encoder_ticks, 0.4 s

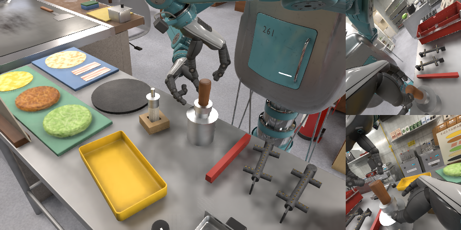R joints 34 52 -57 127 -164 27 -70, 438 -49 118, 5 90 -42, 100 -6 0, 31, tips 15 15 124, 15 78 125, 6 44 74. L joints 114 -13 -112 52 133 -115 -157, 441 1 216, 0 0 -100, 79 -62 0, 36, tips 15 -22 125, 24 -72 125, 6 -72 125. Torso joints 291. Base. Camera 864 415 544, -48 -62 -62, -79 61 1
2436,2637,1401,3490,179,2359,1251,31,15,15,124,15,78,125,6,44,74,3350,1904,772,2638,3557,734,262,36,15,-22,125,24,-72,125,6,-72,125,291,0,0,2048

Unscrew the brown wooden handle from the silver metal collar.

2391,2543,1432,3464,172,2404,1183,28,15,18,124,15,75,125,6,43,74,3291,1915,824,2652,3488,740,301,31,15,-26,125,24,-69,125,6,-69,125,290,0,0,2048
